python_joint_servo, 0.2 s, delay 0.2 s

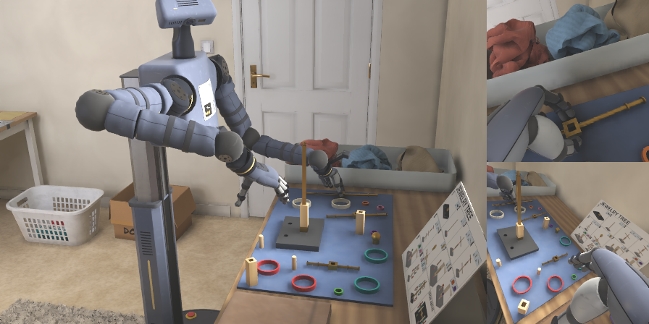R joints 39 105 -55 116 131 -46 -34, 370 -376 312, -17 24 -95, 82 57 0, 96, tips 15 -12 123, 21 106 124, 4 106 125, -13 107 122, -28 104 102. L joints 15 23 -28 84 -16 -89 128, 532 347 27, 39 4 -92, 11 -99 0, 33, tips 16 -23 124, 23 -70 126, 7 -72 126, -10 -40 66, -22 -39 59. Torso joints 820. Base. Camera 654 -1617 892, -24 91 -35, 97 24 -4
right.servo_j([0.688, 1.837, -0.952, 2.030, 2.288, -0.807, -0.593])
right.gripper.move(0.096)
right.move_thumb(0.015, -0.012, 0.123)
right.move_index(0.021, 0.106, 0.124)
right.move_middle(0.004, 0.106, 0.125)
right.move_ring(-0.013, 0.107, 0.122)
right.move_little(-0.028, 0.104, 0.102)
left.servo_j([0.260, 0.400, -0.487, 1.463, -0.276, -1.557, 2.238])
left.gripper.move(0.033)
left.move_thumb(0.016, -0.023, 0.124)
left.move_index(0.023, -0.070, 0.126)
left.move_middle(0.007, -0.072, 0.126)
left.move_ring(-0.010, -0.040, 0.066)
left.move_little(-0.022, -0.039, 0.059)
torso.move(0.820)
base.move(0.000, 0.000, 0.000)

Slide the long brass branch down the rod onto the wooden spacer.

right.servo_j([0.687, 1.837, -0.951, 2.029, 2.287, -0.808, -0.591])
left.servo_j([0.259, 0.400, -0.488, 1.463, -0.275, -1.554, 2.237])
left.gripper.move(0.020)
left.move_thumb(0.015, -0.028, 0.124)
left.move_index(0.023, -0.062, 0.126)
left.move_middle(0.006, -0.064, 0.125)
left.move_ring(-0.010, -0.040, 0.065)
left.move_little(-0.021, -0.039, 0.059)
